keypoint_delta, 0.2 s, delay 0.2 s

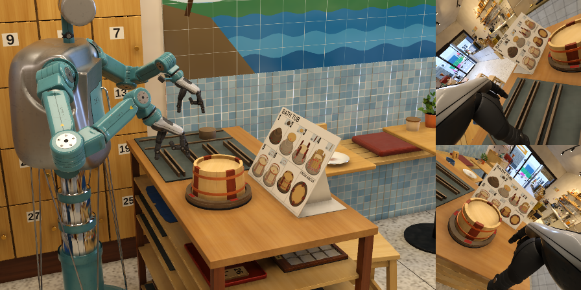R -155 642 1730, 0 100 0, 99 0 15, 59, tips 15 -4 125, 15 97 126, 6 44 74. L -118 641 2261, 0 100 0, -99 0 13, 59, tips 15 4 124, 15 -97 126, 6 -43 74. Base. Camera 864, 0 33 94, 100 1 0

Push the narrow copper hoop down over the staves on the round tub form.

done
